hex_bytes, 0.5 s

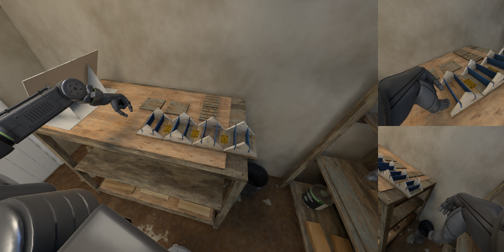R 442 334 134, -23 95 20, 13 -18 98, 48, tips 13 9 105, 18 69 106, 3 70 105, -11 70 102, -23 72 92. L -260 381 482, 44 89 -9, -31 6 -95, 12, tips 12 -22 104, 12 -57 105, 5 -37 62, -8 -34 56, -18 -33 50. Base. Head 28 44. Camera 536, 0 69 72, 100 0 0

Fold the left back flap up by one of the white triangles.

80080080080080080069E8008008008008008008008008008008008008008008006BD7F0A4D7E1876770D9F800800800800800800800800800800800800800800800800800800800800
